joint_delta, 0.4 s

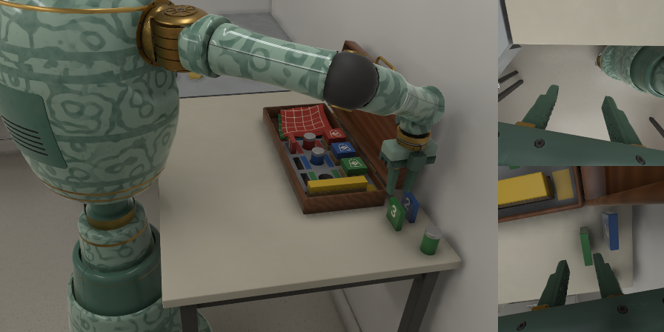R joints 98 89 -119 81 -106 75 102, 334 -620 912, 0 2 -100, 74 -68 -1, 34. L joints 79 60 -83 135 -137 110 -19, 334 227 1003, 1 0 -100, -85 -53 -1, 60. Torso joints 379. Base. Camera -564 -796 1537, 69 45 -56, 56 -83 1

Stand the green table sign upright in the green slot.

R489481496471523483518500 B500500500
